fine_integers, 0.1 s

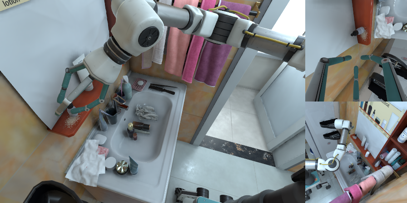R 732 8 552, 60 39 -69, -76 55 -35, 35, tips 0 -24 200, 21 12 200, -21 12 200. Base. Camera 453 211 895, 13 -65 -75, -96 -27 6
73160,827,55197,-12025,20052,329,3537,0,-2407,19969,2096,1196,19955,-2087,1197,19956,0,0,0

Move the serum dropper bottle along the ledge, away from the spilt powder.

74341,-804,54497,-14079,20197,-1633,3580,0,-2363,19957,2137,1216,19959,-2130,1214,19959,-4,1,0
